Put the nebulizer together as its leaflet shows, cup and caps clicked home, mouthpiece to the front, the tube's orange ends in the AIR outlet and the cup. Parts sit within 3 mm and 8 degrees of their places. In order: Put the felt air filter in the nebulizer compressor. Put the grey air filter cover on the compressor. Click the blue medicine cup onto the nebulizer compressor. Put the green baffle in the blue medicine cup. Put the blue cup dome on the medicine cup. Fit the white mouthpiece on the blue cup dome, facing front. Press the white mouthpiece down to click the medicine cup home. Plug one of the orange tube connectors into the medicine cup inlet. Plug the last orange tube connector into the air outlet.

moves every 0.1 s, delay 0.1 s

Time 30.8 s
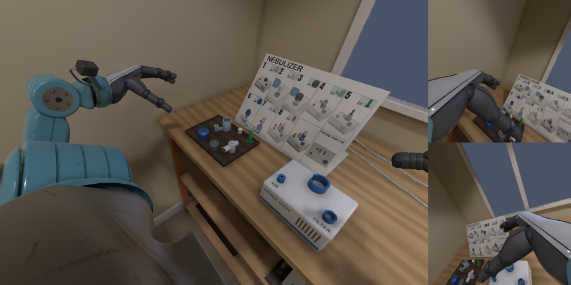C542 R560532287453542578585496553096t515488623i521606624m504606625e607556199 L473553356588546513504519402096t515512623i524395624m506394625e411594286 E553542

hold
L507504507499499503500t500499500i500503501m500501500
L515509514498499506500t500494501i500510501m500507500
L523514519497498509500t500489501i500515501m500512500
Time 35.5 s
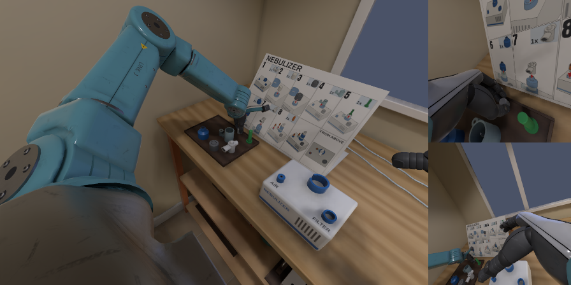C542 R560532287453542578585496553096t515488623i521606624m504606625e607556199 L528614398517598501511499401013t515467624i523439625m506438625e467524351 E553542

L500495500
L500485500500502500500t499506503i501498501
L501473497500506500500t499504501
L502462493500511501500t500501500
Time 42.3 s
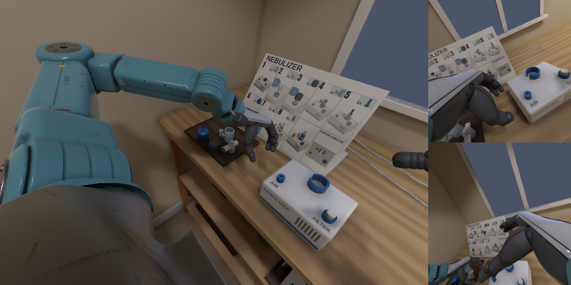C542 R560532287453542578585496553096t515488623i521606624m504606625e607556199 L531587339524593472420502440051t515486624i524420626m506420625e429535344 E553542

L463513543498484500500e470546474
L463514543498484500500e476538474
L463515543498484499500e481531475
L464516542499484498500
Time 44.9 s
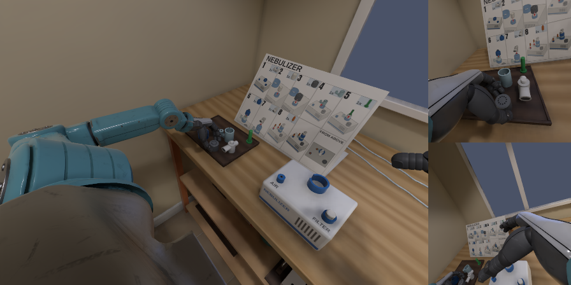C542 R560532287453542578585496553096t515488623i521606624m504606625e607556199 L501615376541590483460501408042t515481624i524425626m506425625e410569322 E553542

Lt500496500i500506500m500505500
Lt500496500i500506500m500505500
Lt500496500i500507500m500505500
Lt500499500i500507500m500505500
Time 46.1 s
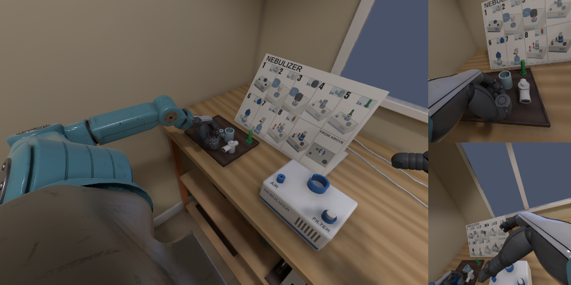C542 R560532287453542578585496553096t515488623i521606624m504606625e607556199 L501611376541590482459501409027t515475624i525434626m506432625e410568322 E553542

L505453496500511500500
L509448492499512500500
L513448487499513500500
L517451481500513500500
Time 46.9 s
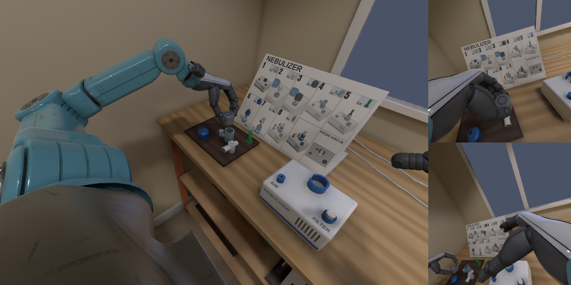C542 R560532287453542578585496553096t515488623i521606624m504606625e607556199 L513574362532590470431501428027t515475624i525434625m507432625e415556333 E553542

L535486460499513500500
L536493459499512500500
L537498458500512500500
L537502458500513499500
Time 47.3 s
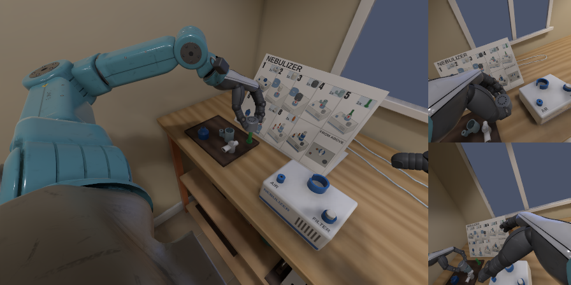C542 R560532287453542578585496553096t515488623i521606624m504606625e607556199 L527568345525590464419499442027t515475624i525434625m507432625e422543340 E553542

L537507458500513499500e531464514
L536510458499513499500e538469513
L536513459499513500500e544471512
L536515459499513499500
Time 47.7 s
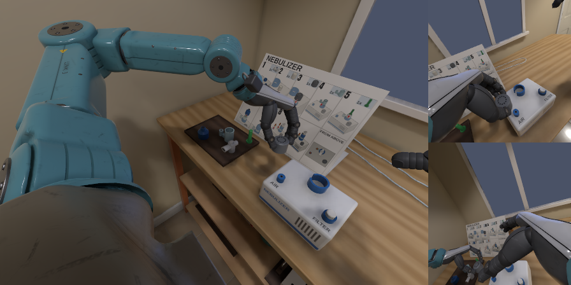C542 R560532287453542578585496553096t515488623i521606624m504606625e606556199 L541571327518590460409499458027t515475624i525434625m507432625e436527346 E553542

L536518460500513499500
L535520461500512499500
L534521462499512499500
L531522465499512499500
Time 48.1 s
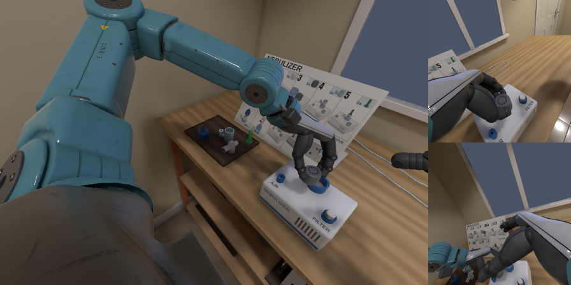C542 R560532287454542578585496553096t515488623i521606624m504606625e606556199 L555579310510590457403499475027t515475624i525434625m507432625e458517349 E553542

L526521472500510499500e544502498
L519517480500507499500e533508498
L511512489500504499500
L505506495
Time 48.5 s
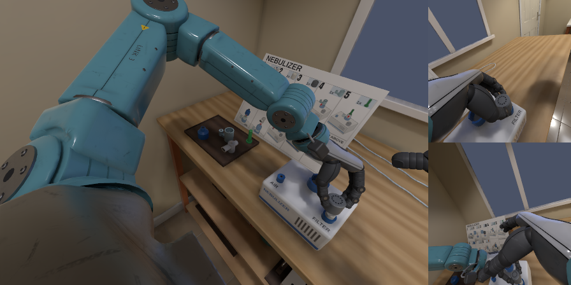C542 R560532287453542578585496553096t515488623i521606624m504606625e606556199 L564586299504590456401499488027t515475624i525434625m507432625e476516348 E553542

hold
hold
hold
L500502500501500500500
L500503499503500500500
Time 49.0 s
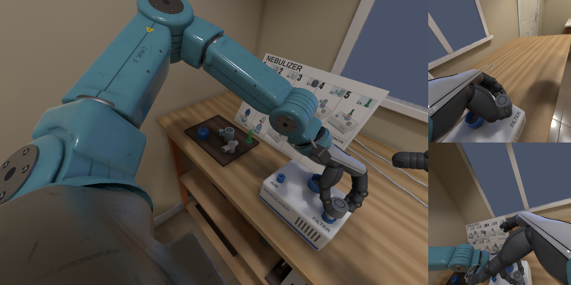C542 R560532287453542578585496553096t515488623i521606624m504606625e607556199 L565587299505590456401500489027t515475624i525434625m507432625e478517347 E553542

L500503499505500500500
L501503499505500500500t505465486i496519493
L500504499
L500506500
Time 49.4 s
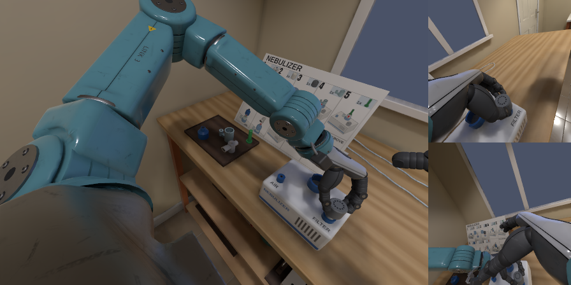C542 R560532287453542578585496553096t515488623i521606624m504606625e607556199 L565589299505592461401500489027t515475624i525434625m507432625e480516347 E553542

L499509500
L500511500
L500512500
L500511500
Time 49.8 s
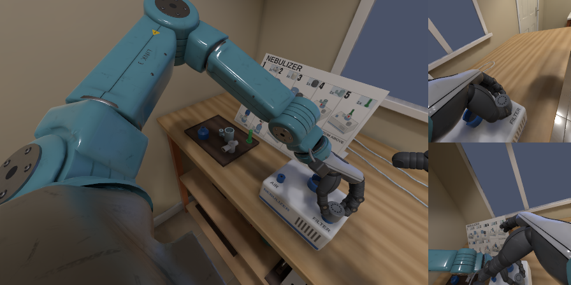C542 R560532287453542578585496553096t515488623i521606624m504606625e607556199 L565592298505592462401500489027t516475624i524434625m507432625e481518347 E553542

L500507500
L500503500
hold
hold
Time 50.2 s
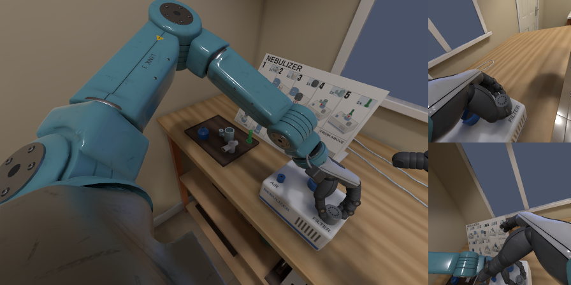C542 R560532287453542578585496553096t515488623i521606624m504606625e607556199 L565595298505592461401501489027t516475624i524434625m507432625e482521348 E553542

L500504500
L500507500
L500509501
L500511501
L499512501
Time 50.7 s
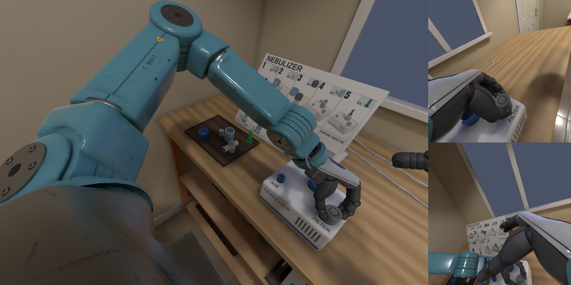C542 R560532287453542578585496553096t515488623i521606624m504606625e607556199 L566595298506592461401501489027t517476624i524434625m507433625e482521348 E553542

Lt502465487i497518494
L500507500
L499502500
L499499500
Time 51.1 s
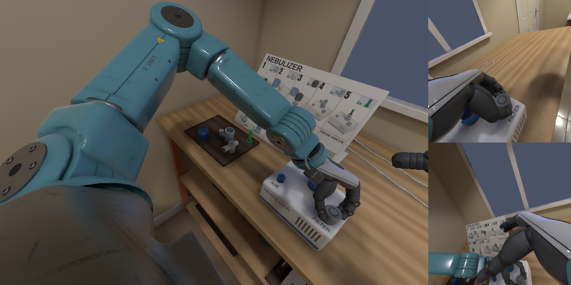C542 R560532287453542578585496553096t515488623i521606624m504606625e607556199 L566596299506592461401501489027t517476624i524434625m507433625e482522348 E553542

L500498500
L500498500
hold
L500498500
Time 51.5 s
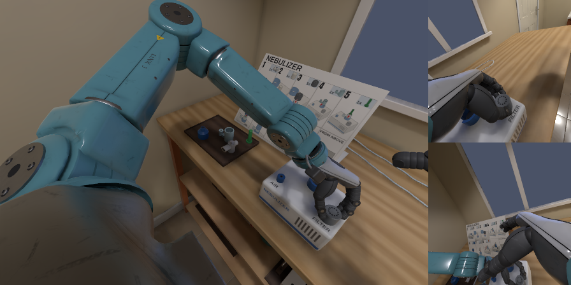C542 R560532287453542578585496553096t515488623i521606624m504606625e606556199 L565595298505592461401500489027t516476624i524434625m507433625e482520348 E553542

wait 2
L500499500t501482495i499509497m499509497
L500500500t501500500i500501500m500501500
Lt500501500i500499500m500499500
Lt500501500i500498500m501498500
Lt500501500i500498500m500498500
L499498500t500502500i500497500m500497500
L500489500t500507500i499492500m500491500
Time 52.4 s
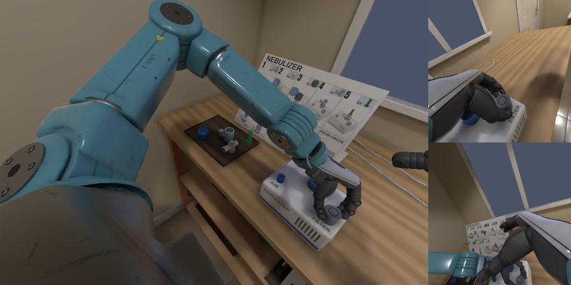C542 R560532287453542578585496553096t515488623i521606624m504606625e607556199 L565595298505592461401501489033t516479625i525431626m507430625e482521348 E553542

L499480502t499508500i499490500m500489500
L493475511504502501500t499506500m500493500
L486476523508503501500t499502500
L479483535511503502500e468490501
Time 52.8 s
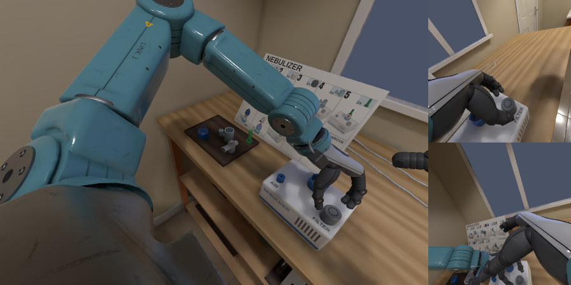C542 R560532287453542578585496553096t515488623i521606624m504606625e606556199 L563587302504594465400500490050t515486625i524422626m507420626e479514346 E553542

L475493542513503502500
L473500546513504502500
L473504547513504501500
L472505547514504501500
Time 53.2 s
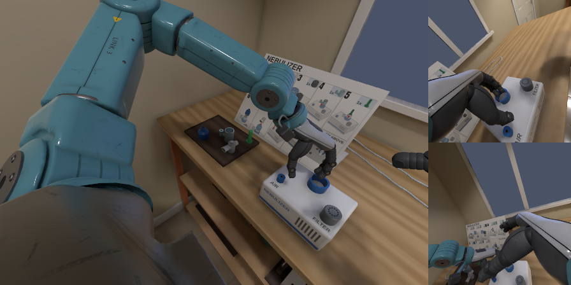C542 R560532287453542578585496553096t515488623i521606624m504606625e607556199 L553584320501598482400500495050t515486625i524421626m507421626e465513347 E553542

L472506546514504501500
L473507546514504501500
L473508546514504501500
L473509546514504501500e468521498
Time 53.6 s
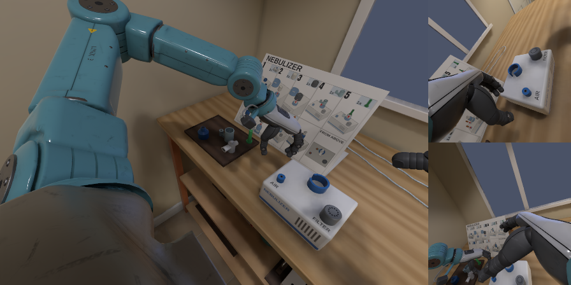C542 R560532287453542578585496553096t515488623i521606624m504606625e607556199 L542587340500600501400500501050t515486625i524421626m507421626e450518348 E553542

L472510546514504500500
L472511546514504500500
L473511546514504500500
L473512545514504500500
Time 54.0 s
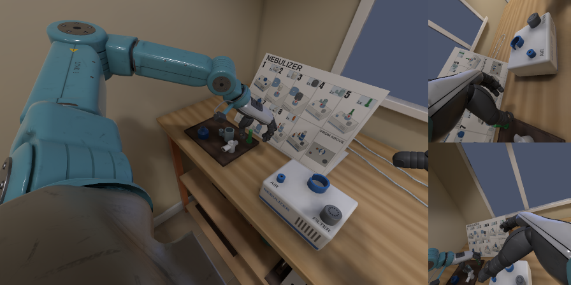C542 R560532287453542578585496553096t515488623i521606624m504606625e607556199 L530591360502598521400500507050t515486625i524421626m507421626e437527347 E553542

L473513545514504499500
L474514543513504499500
L477514539512504499500
L482513529510503499500
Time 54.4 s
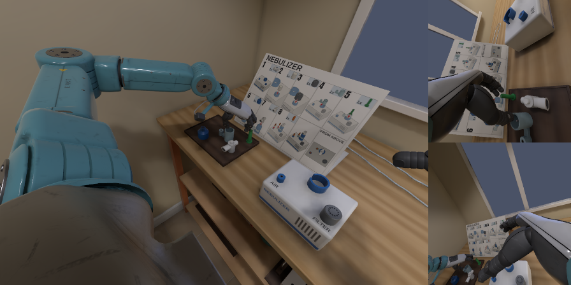C542 R560532287453542578585496553096t515488623i521606624m504606625e607556199 L520596379505592538401500513050t515486625i524421626m507421626e428537343 E553542

L488511520507502500500
L494507510
L498503504501500500500
hold
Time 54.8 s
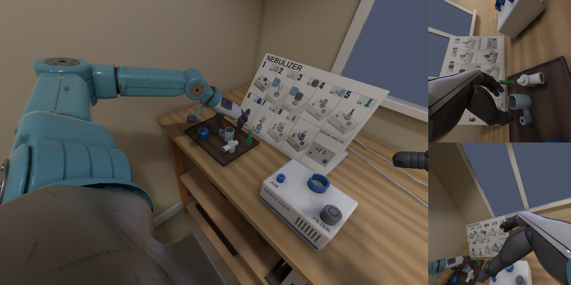C542 R560532287453542578585496553096t515488623i521606624m504606625e607556199 L516600386507589545401499515050t515486625i524421626m507421626e425541342 E553542

hold
hold
L500506499
L501512499
L501516499501500500500
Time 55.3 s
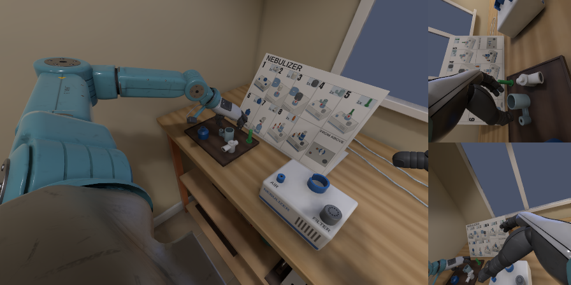C542 R560532287453542578585496553096t515488623i521606624m504606625e607556199 L516602386507589545401500515050t515486625i524421626m507421626e425541342 E553542

L501516499
L501515499
L500512500
L500507499
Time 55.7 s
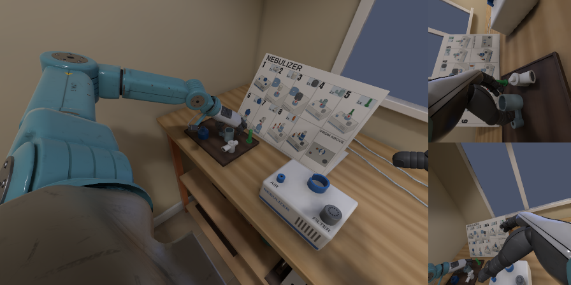C542 R560532287453542578585496553096t515488623i521606624m504606625e607556199 L516608386507588546401500515050t515486625i524421626m507421626e427539343 E553542

L500503499500500499500
hold
hold
hold
Lt500494500i500505500m500505500
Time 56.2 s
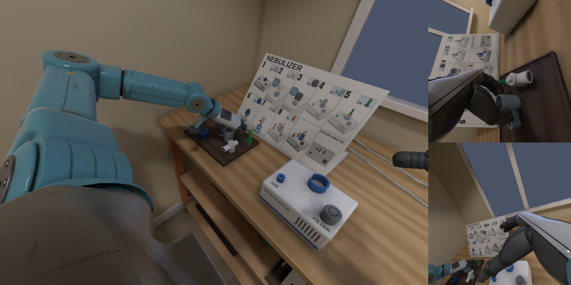C542 R560532287453542578585496553096t515488623i521606624m504606625e606556199 L516609386507588546401500515050t515486625i524421626m507421626e428539343 E553542

hold
Lt500494500i500505500m500505500
Lt500495500i500506500m500505500
Lt500495500i500506500m500505500
Lt500495500i500506500m500505500
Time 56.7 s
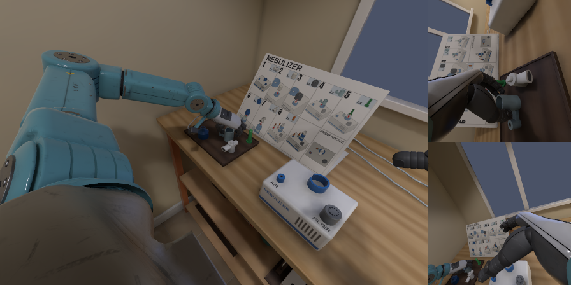C542 R560532287453542578585496553096t515488623i521606624m504606625e606556199 L516609386508588546401501515038t515480625i524427626m507426626e428539343 E553542

Lt500495500i500506500m500506500
Lt500498499i500501499m500501499
Lt501486496i499507498m500506497
Lt502472491i498512496m499511495
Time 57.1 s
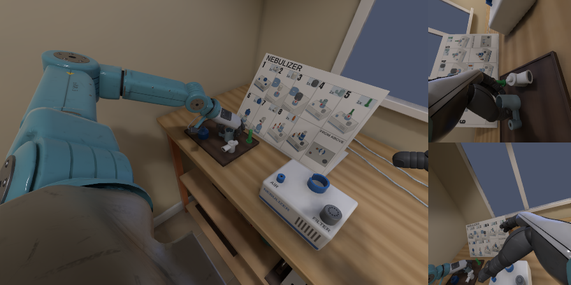C542 R560532287453542578585496553096t515488623i521606624m504606625e607556199 L516609386508588546401501515031t515478625i524432626m507431626e428539344 E553542

Lt503465487i498517495m499516494
hold
L500494500i498518495m500517494
L500484500
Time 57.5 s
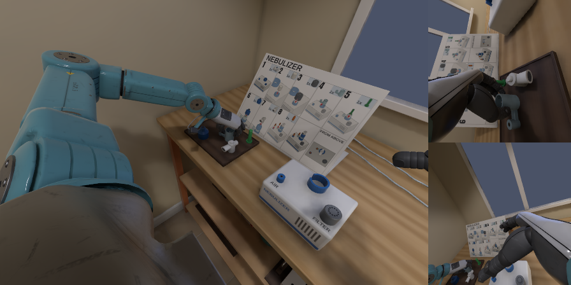C542 R560532287453542578585496553096t515488623i521606624m504606625e606556199 L516609386508588546401501515028t515474624i524432625m506431625e428539343 E553542

L501472499
L502460498
L509457489
L520463475500501501500
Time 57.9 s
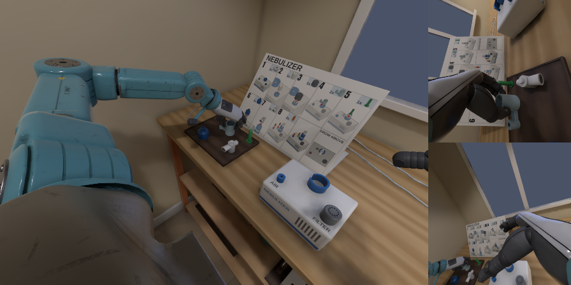C542 R560532287453542578585496553096t515488623i521606624m504606625e607556199 L516599386508588546401501515028t515474624i524432625m507431625e425542342 E553542

L529472463
L533479458500501500500e519472510
L534484456499502499500e523471509
L534487456499502500500e530471510
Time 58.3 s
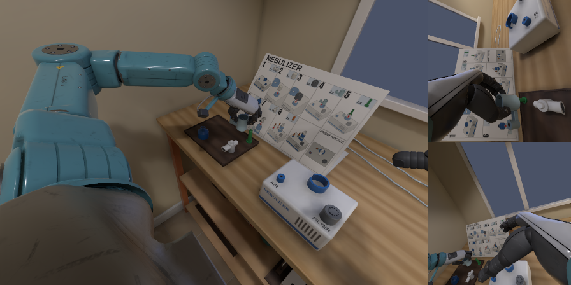C542 R560532287453542578585496553096t515488623i521606624m504606625e606556199 L527586372507588547401500516028t515474624i524432625m507431625e429534344 E553542

L535488456500502500500e535468508
L535490455e541467506
L535492455499502500500e543471504
L535492454e547474502
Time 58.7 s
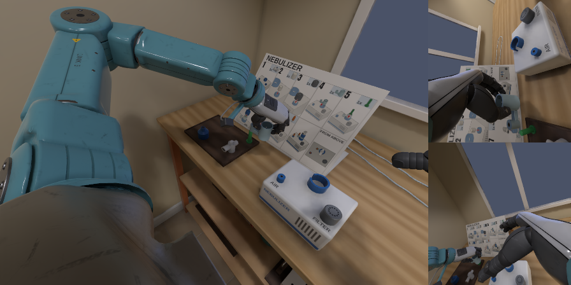C542 R560532287453542578585497553096t515488623i521606624m504606625e606556199 L541581354508588546402499519028t515474624i524432625m507431625e444521347 E553542

L535495454499502499500
L535496455
L534499456500502500500
L533501458
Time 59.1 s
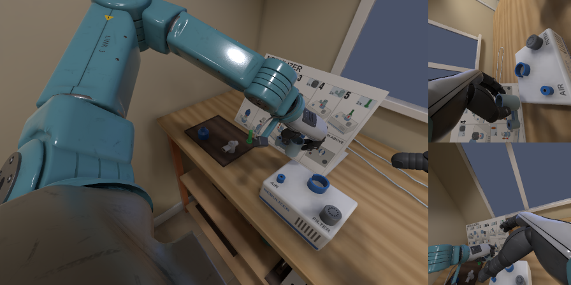C542 R560532287454542578585496553096t515488623i521606624m504606625e607556199 L555579335510589545402500521028t515474624i524432625m507431625e465511347 E553542

L527505465
L519509475499501499500e530504495
L510509487
L504506496
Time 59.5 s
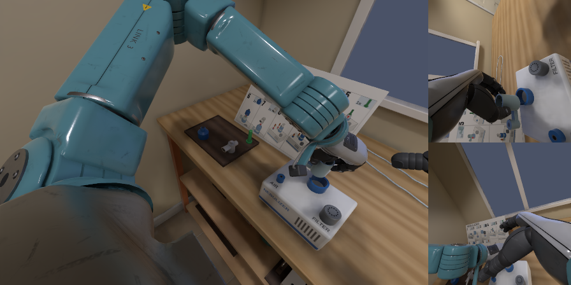C542 R560532287453542578585496553096t515488623i521606624m504606625e606556199 L566581320510589545403499522028t515474624i524432625m507431625e483508343 E553542

L501502499t505467487i497518494
hold
hold
hold
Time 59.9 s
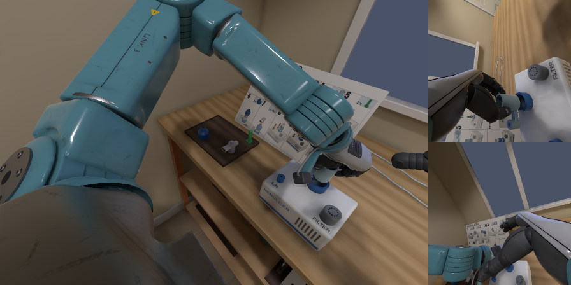C542 R560532287453542578585496553096t515488623i521606624m504606625e607556199 L568582319510589545403500523028t516474624i524432625m507431625e485509343 E553542

L499501500500502500500
L499501500499503500500
L499502500498503500500
L500502501497502500500
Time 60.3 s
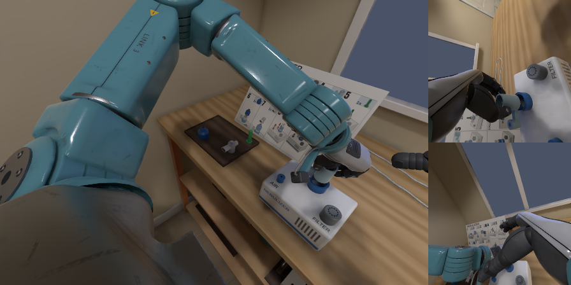C542 R560532287453542578585496553096t515488623i521606624m504606625e606556199 L567583319511589544403500525028t517474624i524432625m507432625e485509343 E553542

L500502501497503501500
L499502501497503501500
L499502500498503500500t502467487m499516494
L499502500498502500500
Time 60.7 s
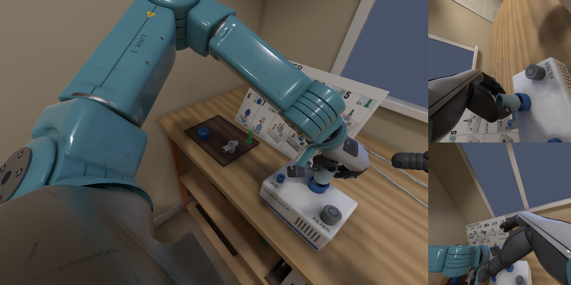C542 R560532287453542578585496553096t515488623i521606624m504606625e606556199 L567584319512591540404500529028t517474624i524432625m507432625e483510344 E553542

L499504500
L500506500
L500509500
L500510500
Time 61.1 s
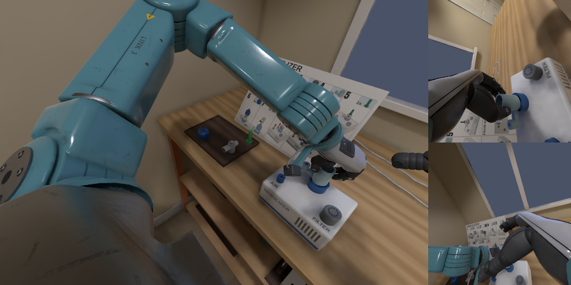C542 R560532287453542578585496553096t515488623i521606624m504606625e607556199 L567585319513592538405501530028t516474624i524432625m506431625e482511344 E553542

L500512500
L500511500
L500508500
L500503500
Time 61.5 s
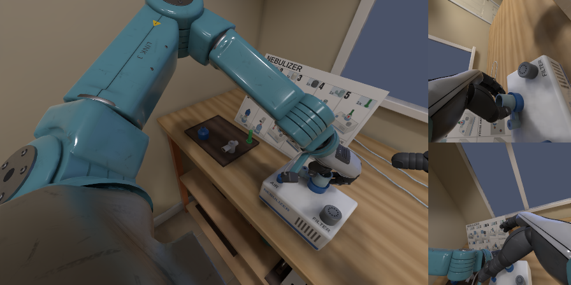C542 R560532287453542578585496553096t515488623i521606624m504606625e607556199 L567590319513592538405501530028t516474624i524432625m506431625e484514345 E553542

hold
hold
L500503500
L500506500
L500508501
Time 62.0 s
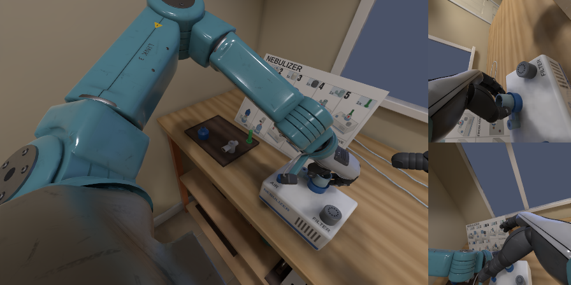C542 R560532287453542578585496553096t515488623i521606624m504606625e607556199 L567591319513592538405501530028t515474624i524432625m506431625e484515345 E553542

L500510501
L499510501
hold
L499506502
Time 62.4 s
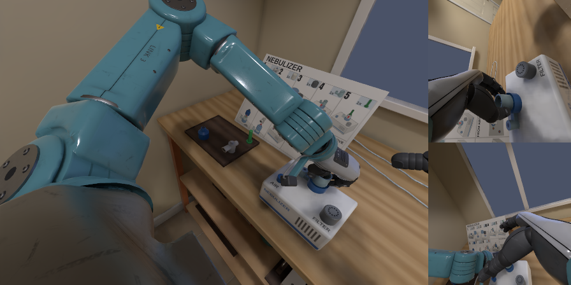C542 R560532287453542578585496553096t515488623i521606624m504606625e607556199 L568591319514591538405502530027t514475624i524433625m506432625e485515346 E553542

L500502502
L500499502
L500497501
hold
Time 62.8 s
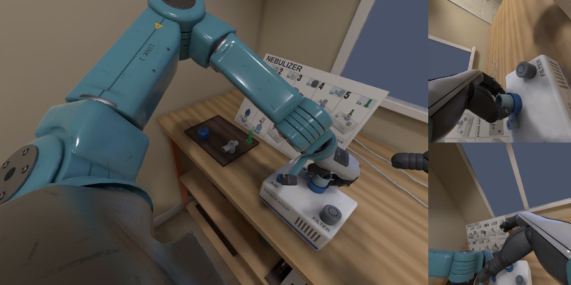C542 R560532287453542578585496553096t515488623i521606624m504606625e607556199 L567591319513592538405501530028t515475624i524433625m506432625e484515345 E553542

hold
Lt503474492i498513496m500512496
L500499501t501491498i499505499m500504499
L500500501t500501500i500499500m500499500
L499500501500500500500i500499500
Lt499502500i500498500m500498500
